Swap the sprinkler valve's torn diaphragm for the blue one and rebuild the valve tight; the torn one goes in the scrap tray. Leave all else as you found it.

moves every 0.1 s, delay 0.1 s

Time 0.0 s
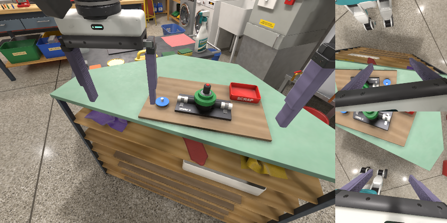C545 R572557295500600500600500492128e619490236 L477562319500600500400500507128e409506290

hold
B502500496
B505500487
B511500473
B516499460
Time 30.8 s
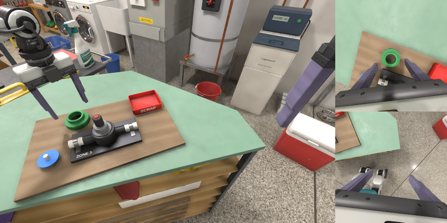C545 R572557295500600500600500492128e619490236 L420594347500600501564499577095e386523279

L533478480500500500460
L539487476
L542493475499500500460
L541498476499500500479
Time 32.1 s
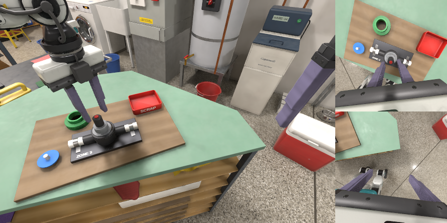C545 R572557295500600500600500492128e619490236 L451583328500600500564500577042e392515282

L498515500
L498518500
L499517500
L500513500
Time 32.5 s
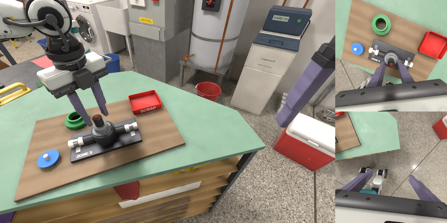C545 R572557295500600500600500492128e619490236 L451589328500600500564500577042e391517282

L500507501
L500503500
hold
hold
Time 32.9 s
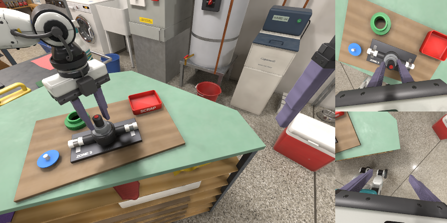C545 R572557295500600500600500492128e619490236 L450592328500600500564500577042e391519283

L500500500500500500467
hold
hold
hold
hold
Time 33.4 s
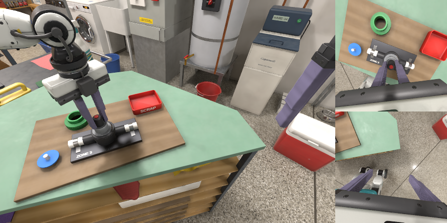C545 R572557295500600500600500492128e619490236 L450593328500600500564500577025e391519283

hold
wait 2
L500488500
L502476500
L509469502
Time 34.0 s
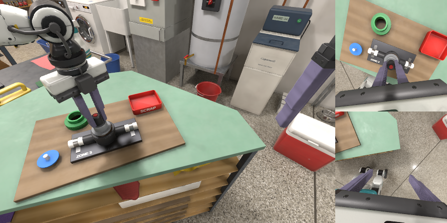C545 R572557295500600500600500492128e619490236 L450589328500600500564500577025e391518282

L517470504
L528484507e523486513
L538499509
L544511511
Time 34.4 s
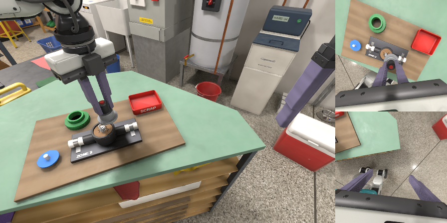C545 R572557295500600500600500492128e619490236 L460580330500600500564500577025e397513286

L546519511
L546522511
L545523511
L540528510
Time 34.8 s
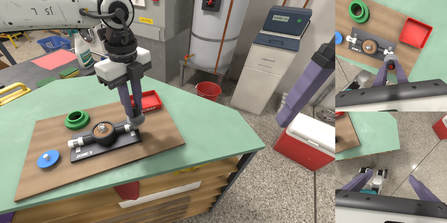C545 R572557295500600500600500492128e619490236 L480588335499600499564501577025e414514296

L533534508
L520533505
L509528502
L502518501
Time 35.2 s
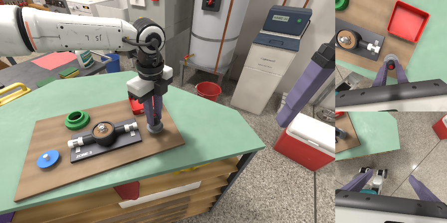C545 R572557295500600500600500492128e619490236 L492602337499600500564501577025e427520302

L500508500
L500502500
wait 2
L500500500500500500513
hold
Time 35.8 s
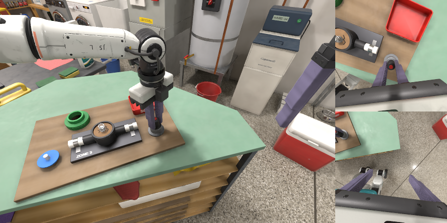C545 R572557295500600500600500492128e619490236 L492605337500600500564500577025e428523303

hold
hold
hold
hold
L499493500
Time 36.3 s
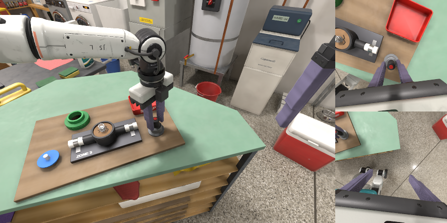C545 R572557295500600500600500492128e619490236 L492605337500600500564500577038e428523303

L499481500
L496470499
L488463497e489480492
L476467495500500500495e478481488
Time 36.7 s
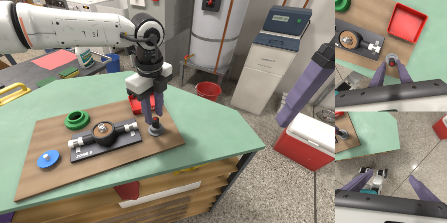C545 R572557295500600500600500492128e619490236 L491596337500600500564500577038e426519301

L463480491
L453494489499500500500
L448502488
L448507488
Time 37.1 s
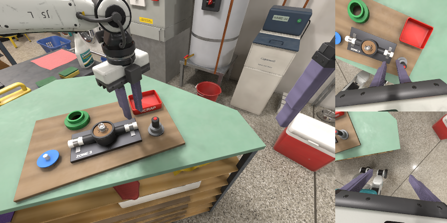C545 R572557295500600500600500492128e619490236 L474588333500600500564500577033e412514295

L450508488
L458509490
L470510492
L483508495
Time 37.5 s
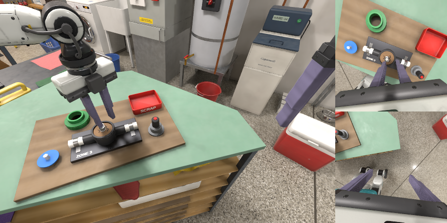C545 R572557295500600500600500492128e619490236 L454592329501600500564499577033e394518285

L493504498
hold
hold
hold
L500508501
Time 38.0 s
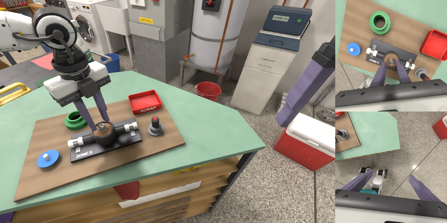C545 R572557295500600500600500492128e619490236 L451594328500600500564500577033e391519283

L500516501e501502502
L500514501
L500507500
L500503500
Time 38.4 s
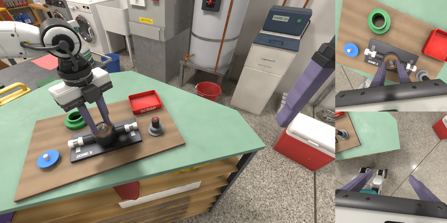C545 R572557295500600500600500493128e619490236 L451598328500600500564500577033e391520284

hold
L500500500
L500500499500500500467
hold
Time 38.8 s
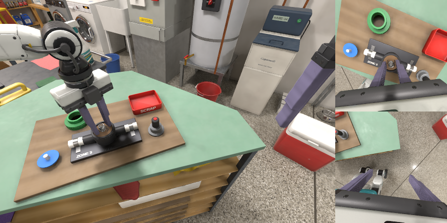C545 R572557295500600500600500492128e619490236 L451599328500600500564500577033e391521284

L500500500
hold
hold
hold
L500489500
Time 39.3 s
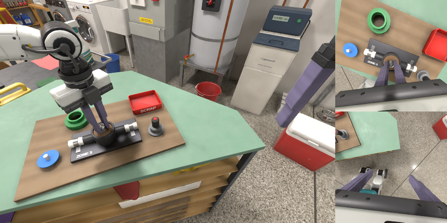C545 R572557295500600500600500492128e619490236 L451599328500600500564500577018e391521284

L500478501
L499474505
L498478510
L497492519
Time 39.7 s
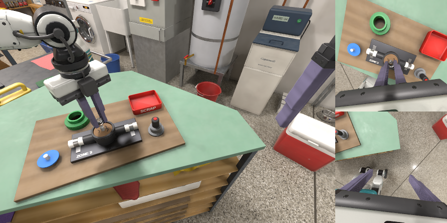C545 R572557295500600500600500492128e619490236 L451592329500600500564500577018e391518283

L496508527
L494521534
L494528537
L494533534
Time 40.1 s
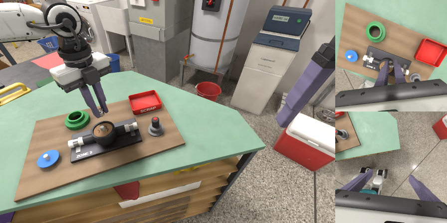C545 R572557295500600500600500492128e619490236 L449593340500600499564501577018e396520288

L495534528
L497531518
L499526508
L499517503
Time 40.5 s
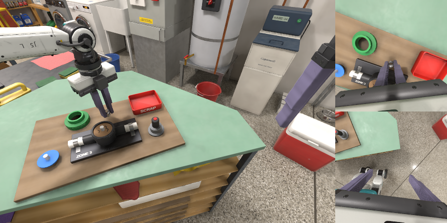C545 R572557295500600500600500492128e619490236 L447607351500600499564501577018e402527293

L499508501
L500503500
hold
hold
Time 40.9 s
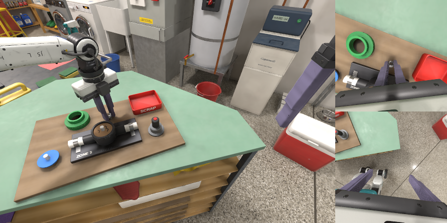C545 R572557295500600500600500492128e619490236 L447612352500600500564500577018e402529294

L500501499500500500511
hold
hold
hold
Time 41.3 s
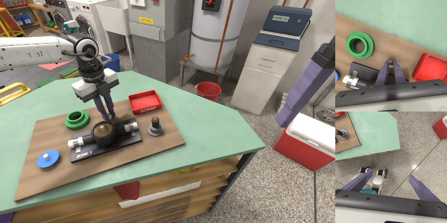C545 R572557295500600500600500492128e619490236 L447612352500600500564500577018e402529294

hold
hold
L500494500e501495500
L500484500e500490498
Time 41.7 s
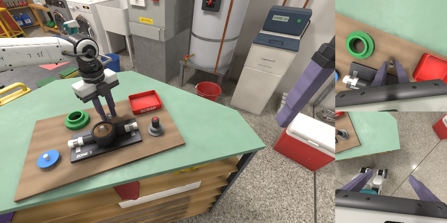C545 R572557295500600500600500492128e619490236 L447612352500600500564500577029e402529294

L501473496e498486496
L502466490
L503467481500500500496
L505475470
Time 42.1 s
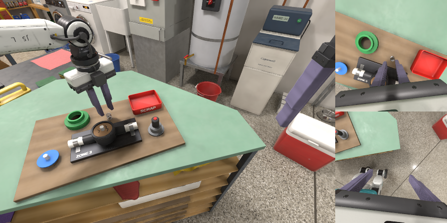C545 R572557295500600500600500492128e619490236 L447600349500600501564500577029e401523292

L507484463
L507492460
L506499465
L504503475
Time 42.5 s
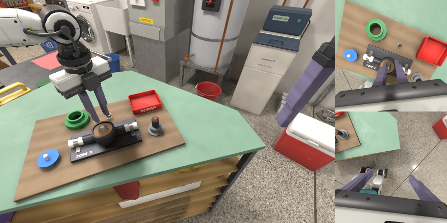C545 R572557295500600500600500492128e619490236 L450594333500600501564499577025e393519285

L503504486
hold
hold
hold
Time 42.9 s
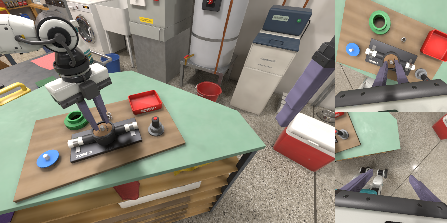C545 R572557295500600500600500492128e619490236 L451595328500600501564500577025e391519283

L500508500
L500514500
L500513500
L500508500
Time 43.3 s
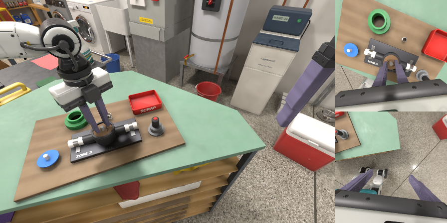C545 R572557295500600500600500492128e619490236 L451599328500600500564500577025e391521284

hold
hold
L500500500500500500475
hold
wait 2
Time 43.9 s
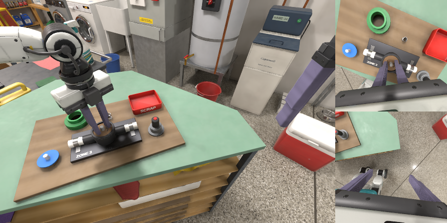C545 R572557295500600500600500492128e619490236 L451600328500600500564500577025e391522284

hold
hold
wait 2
L500489500
L501477501e502488498
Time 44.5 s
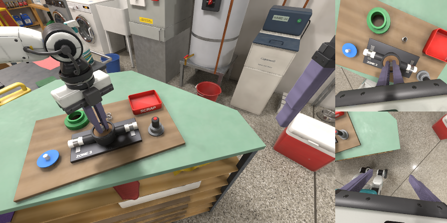C545 R572557295500600500600500492128e619490236 L451600328500600500564500577011e391522284

L504473507
L509477515
L517489526
L523500534
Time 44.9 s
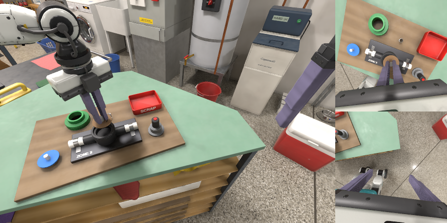C545 R572557295500600500600500492128e619490236 L453590331500600500564500577011e394517285

L526508539500500500500
L526511542
L527513542
L527513542
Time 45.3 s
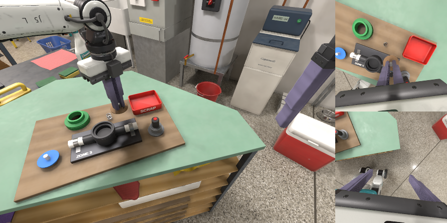C545 R572557295500600500600500492128e619490236 L463592347500600498564502577011e410519296

L526512540
L523512537
L517512528
L511511518
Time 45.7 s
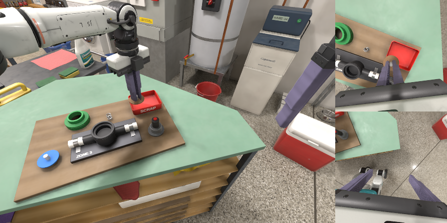C545 R572557295500600500600500492128e619490236 L474597364500600498564501577011e432526304

L505507509
L501503503
hold
hold
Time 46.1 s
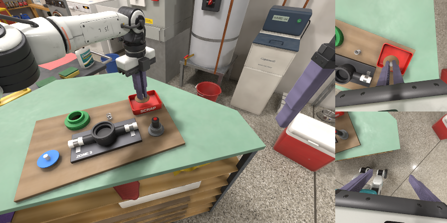C545 R572557295500600500600500492128e619490236 L478601369500600500564500577011e439529305

hold
L500507501
L500514501
L500518500
L500516500
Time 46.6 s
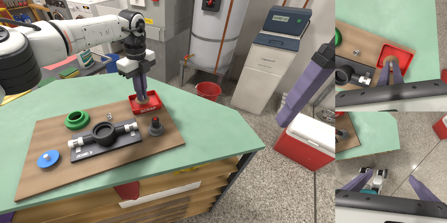C545 R572557295500600500600500492128e619490236 L477604369500600500564500577011e439531305

L500512500
L500506500
L500503500
hold
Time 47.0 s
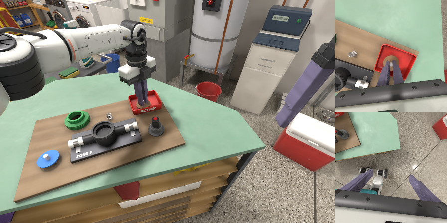C545 R572557295500600500600500492128e619490236 L478609369500600500564500577011e439533305

hold
L500501500500500500514
hold
hold
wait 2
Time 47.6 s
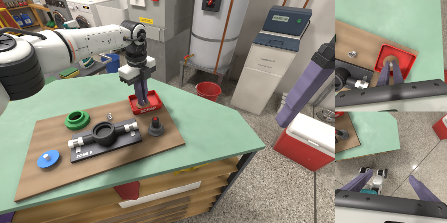C545 R572557295500600500600500492128e619490236 L478609369500600500564500577021e439533306

hold
L499493499
L498482498
L493474493
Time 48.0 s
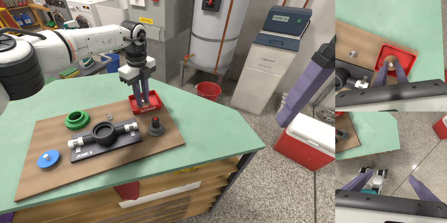C545 R572557295500600500600500492128e619490236 L477608369500600500564500577025e438533305

L486472486
L476478477
L468488469e450481485
L463496465
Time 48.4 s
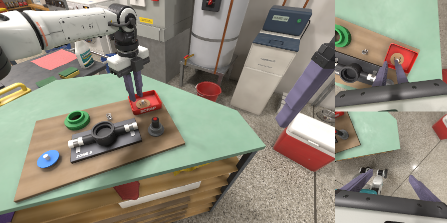C545 R572557295500600500600500492128e619490236 L471597363500600500564500577025e426525303

L462500463
L462502463
L461503463
L461503464
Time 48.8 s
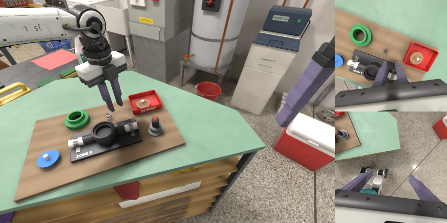C545 R572557295500600500600500492128e619490236 L455596348500600501564499577025e404521293

L462503464
L462503464
L462502463
L461503463
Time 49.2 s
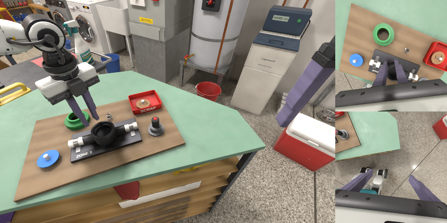C545 R572557295500600500600500492128e619490236 L438597332500600501564499577025e385522279

L462503464
L463504465
L465506467
L471510473
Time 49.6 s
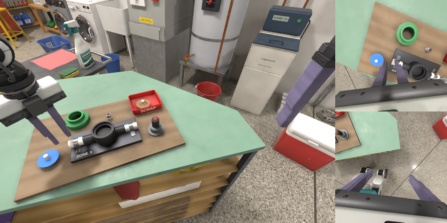C545 R572557295500600500600500492128e619490236 L422599316500600501564499577025e372529260

L481514483
L491513491
hold
hold
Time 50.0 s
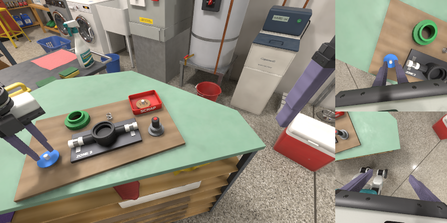C545 R572557295500600500600500492128e619490236 L413604308500600500564500577025e367535248

hold
hold
L499507501
L499514501
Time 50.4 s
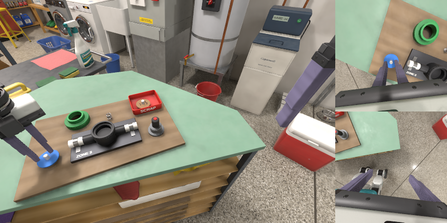C545 R572557295500600500600500492128e619490236 L413604308500600500564500577025e367535249

L500513501
L500508500
hold
hold
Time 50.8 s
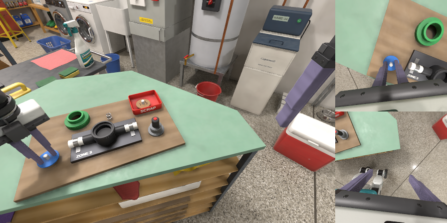C545 R572557295500600500600500492128e619490236 L413609308500600500564500577025e367536249

L500500500500500500475
hold
hold
hold
hold
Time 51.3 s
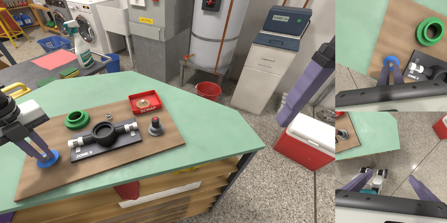C545 R572557295500600500600500492128e619490236 L413609308500600500564500577011e367536249

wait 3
L502487501
L506475503e502492505
L517469509e506483516
L529470516
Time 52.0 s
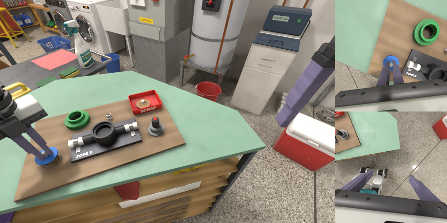C545 R572557295500600500600500493128e619490236 L414604309500600500564500577011e367534250

L539476521
L544484523
L546489525
L547491525
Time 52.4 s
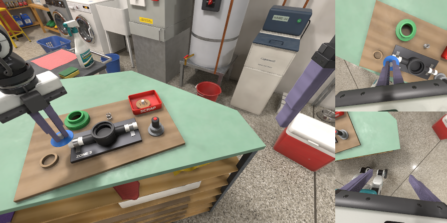C545 R572557295500600500600500492128e619490236 L429593317499600499564501577011e376524266

L543498523e531486534
L536508519e527492527
L522516512
L510519506
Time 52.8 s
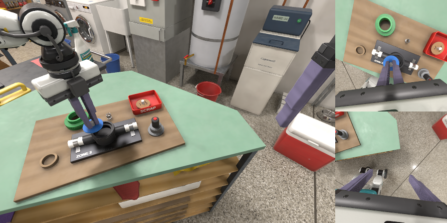C545 R572557295500600500600500492128e619490236 L448592327499600499564501577011e389518281

L503512502
L500504500
hold
hold
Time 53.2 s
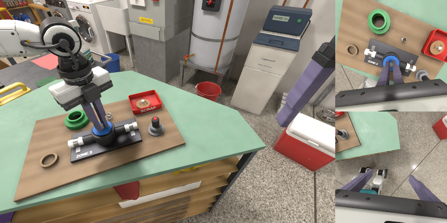C545 R572557295500600500600500492128e619490236 L451598328500600500564500577011e391520284

hold
L500501500
hold
L499503500
L499503500
